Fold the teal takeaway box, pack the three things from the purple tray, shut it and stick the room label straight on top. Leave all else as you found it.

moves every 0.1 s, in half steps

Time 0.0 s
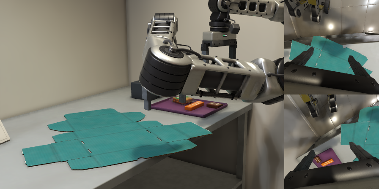C513 R565557558500600500417500444110e633513578 L516570498500600500417500444110e511534428

hold
R500496500 L500496500
R500482500e500482500 L500482500e500482500
R500466500e500464500 L500466500e500466500
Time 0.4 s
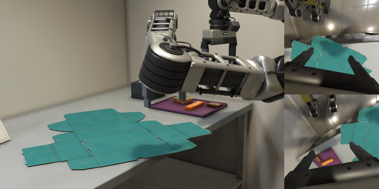C513 R565554558500600500417500444110e633511578 L516567498500600500417500444110e511532429

R500454500e500456500 L500454500e500456500
R500448500e500454498 L500448500e500454502
R500450500e500454498 L500450500e500454502
R500456500e500458500 L500458500e500456500
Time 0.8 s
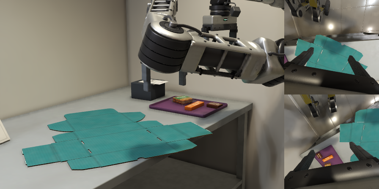C513 R565543558500600500417500444110e633501578 L516556498500600500417500444110e511522429

R500460500e500458500 L500460500e500458500
R500460500e500458500 L500460500e500458500
R500464500e500460502 L500464500e500460500
R500476500e501468504 L500476500e500468498
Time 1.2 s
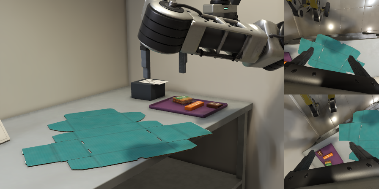C513 R565535558500600500417500444110e633492578 L516548498500600500417500444110e511513429

hold
hold
hold
hold
hold
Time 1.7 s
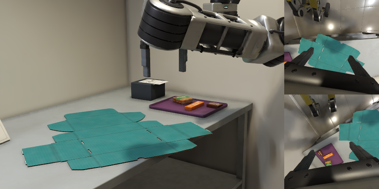C513 R565535558500600500417500444110e633490578 L516548498500600500417500444110e511511428

L500498500 B500500501
B500500506
B500500514
B500500523
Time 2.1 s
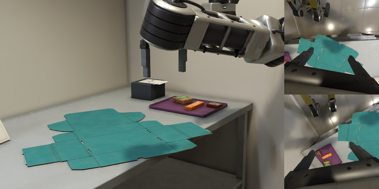C513 R563535557500600500418500443110e631490578 L516548496500600500418500442110e512511426

B500500531
L500500498 B500500539
B500500547
B500500554
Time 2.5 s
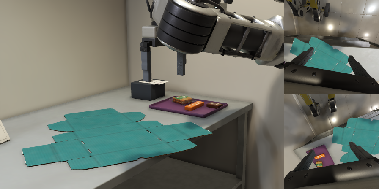C513 R554535547500600500427500432110e620490578 L515548480500600500427500432110e520512413

R498500498 B500500561
B500500566
L500500498 B500500571
B500500575
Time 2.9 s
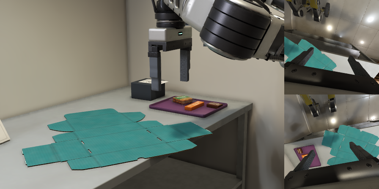C513 R541535529500600500442500418110e601490573 L518548456500600500443500418110e536512392

B500500578
B500500579
B500500580
B500500581
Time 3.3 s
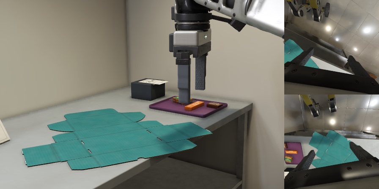C513 R533535510500600500461500408110e580490564 L526548432500600500462500408110e560512372

B500500580
B500500578
B500500576
B500500572
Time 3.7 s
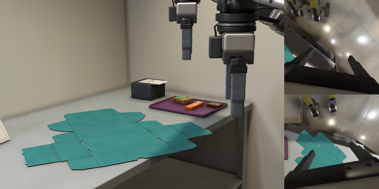C513 R529535483500600500487500401110e561490549 L543548406500600500488500401110e588512358

B500500567
B500500562
B500500556
B500500549
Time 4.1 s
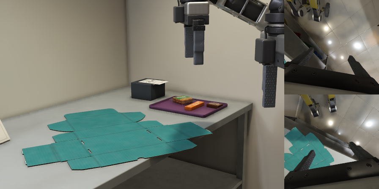C513 R531535464500600500505500400110e550490535 L558548391500600500506500400110e613512352

B500500541
L499500501 B500500533
R500500503 B500500525
B500500517
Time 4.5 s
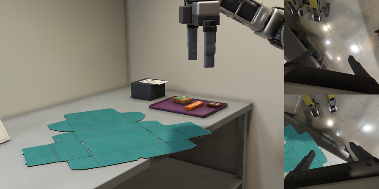C513 R533535455500600500515500401110e544490526 L567548385500600500515500401110e626512351

L498500501 B500500508
B506500502
B518500499
B534500499
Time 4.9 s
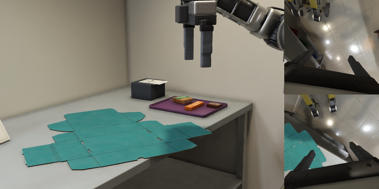C513 R529534454499600500515500401110e541490524 L562547384500600500516500401110e625511351

R494502499 B546500499
B553500500
B553500500
B548500500
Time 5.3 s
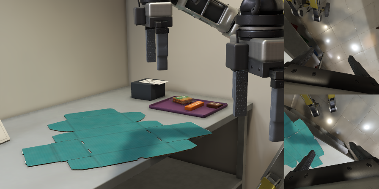C513 R505535450500600500515500401110e519490521 L539548380500600500516500401110e603511347

B537500499
B522500499
B506500498
B498500491
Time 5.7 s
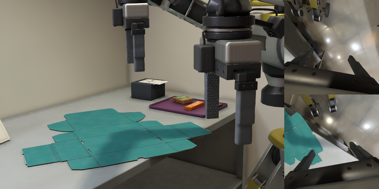C513 R497535449500600500515500401110e508490520 L531548380500600500515500401110e592511346

B498500480
L498500501 B500500467
R497502503 L496500501 B500500455
R500500503 B500500446
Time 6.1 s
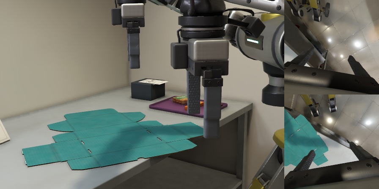C513 R496535461500600500503500400110e514490528 L521548387500600500504500400110e580511346

B501500438
L499500501 B501500431
R499500502 B500500427
B500500425
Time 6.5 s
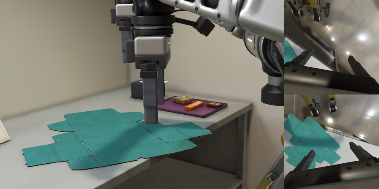C513 R494535483500600500482500402110e526490544 L504548406500600500483500401110e554511352

B500500424
B500500425
B500500429
B500500436
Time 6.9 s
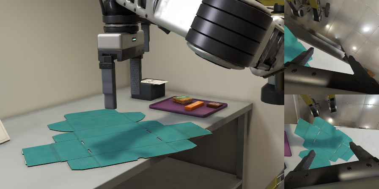C513 R499535505500600500461500408110e543490558 L490548428500600500461500408110e527511365

B500500443
B500500452
R501500498 B500500463
L500500498 B500500474
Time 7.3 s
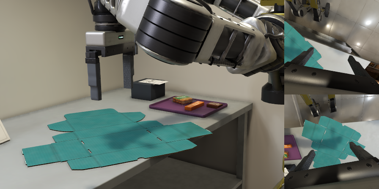C513 R503535518500600500449500414110e556490565 L485548442500600500449500414110e511511377

B500500486
R498500498 L500500498
hold
hold
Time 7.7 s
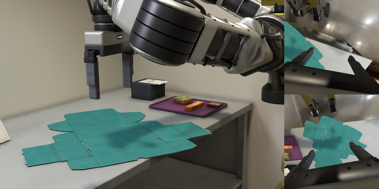C513 R504535518500600500448500415110e558490565 L484548444500600500448500415110e509511378

hold
hold
E492501
E471503
E439506
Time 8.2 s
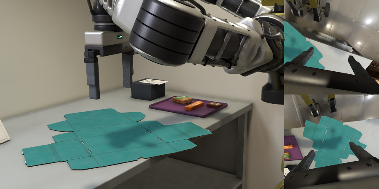C513 R504535518500600500447500415110e558490565 L484548444500600500448500415110e509511378

E405509
E378512
E363513
E363513
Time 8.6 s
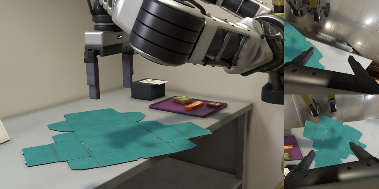C513 R504535519500600500447500415110e558490565 L484548444500600500448500415110e509511378

E376512
E403509
E438506
hold
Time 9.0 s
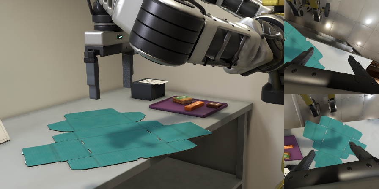C513 R504535519500600500447500415110e558490565 L484548444500600500448500415110e509511378

hold
hold
hold
hold
hold
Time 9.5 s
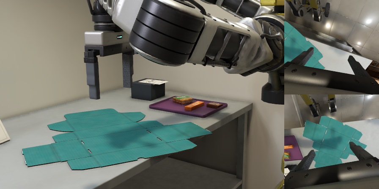C513 R504535519500600500447500415110e558490565 L484548444500600500448500415110e509511378

R541540500499510501500 L492506512500502500500
R582576494494524500500 L485514522501506499500e485490516
R598568476484544488500 L483516528501508499500e481494518
R595538449473560473500 L481516526501508499500e482494516
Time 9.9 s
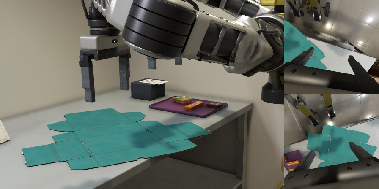C513 R520547515504600492429497430110e563493574 L481550448501600501444501417110e506510381

R588518431469568463500 L481516526501506499500
R579506426467568459500e509516519 L481516526501506499500
R569496425468568457500e509512517 L483516525501508499500
R559488424470568456500e508514515 L483516525503506500500
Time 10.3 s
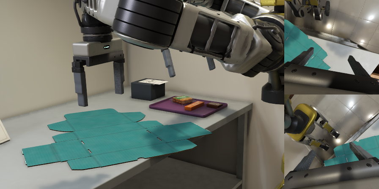C513 R537548499521590462404511473110e565496579 L477554454502600501440503420110e503507386

R548482424470566453500e508516515 L483516525503506500500
R536474428471566452500 L481514526501508499500
R528468431472564450500 L481516526501508499500
R518466435474562449500 L483516525501506499500
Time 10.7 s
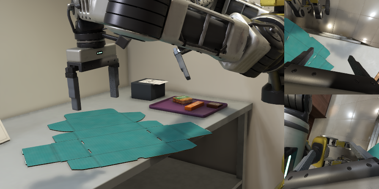C513 R545542483525570434412545514110e567499582 L473557460504600502436504423110e499504391

R507464442474562446500 L483516525501506499500
R499462448475560444500 L484516526501508499500
R491464457475558444500 L483514528503508500500
R484468464478556444500 L481514526503506500500
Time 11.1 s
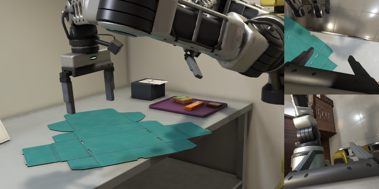C513 R544535473516550415444576534110e568501584 L470560465505600503432505427110e496503397

R478472471479556443500 L483516525501506499500
R471476479479556440500 L483516525501506499500
R467484489480554439500 L481516526501506499500
R464490494480552439500 L481516526501508499500
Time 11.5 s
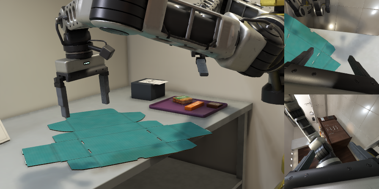C513 R537530469494531405506595531110e570500585 L466564471506600504428507431110e492503403

R460498502480554439500 L483516525503508500500e488494527
R457506509482554440500 L483516525503506500500
R457516517482552440500 L484514526501506499500
R457524526482552440500 L483516525501508499500
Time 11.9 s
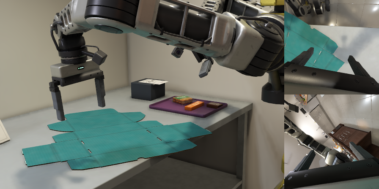C513 R529532470472526408551585509110e572500586 L462567476508600505425509434110e489502409

R456532536482554440500 L481516526501508499500
R458540543483556441500 L481516526501506499500
R457546553483558441500 L481516526500506500500
R456552563483560444500 L483516525501506499500
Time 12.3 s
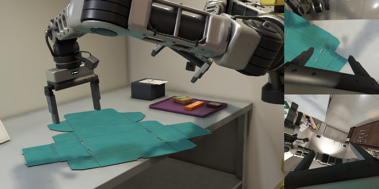C513 R519542482445535424580548464110e573501588 L458571482509599505422510439110e487504416

R457556574484562447500 L484514526503508500500
R460558582484562450500 L483516525503508500500
R463558591484564453500 L483516525501506499500
R467560595485568454500 L481516526501506499500
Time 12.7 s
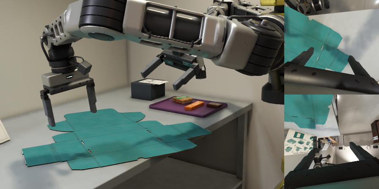C513 R510554501430551450564512424110e576506591 L454575488511599506419512443110e484506423

R475560599487568455500 L481516526501508499500
R484558597487568455500 L483516525501506499500
R496556596485568454500e509500502 L483516525501506499500
R507556590484568455500e507498504 L483518525501508499500e499506537
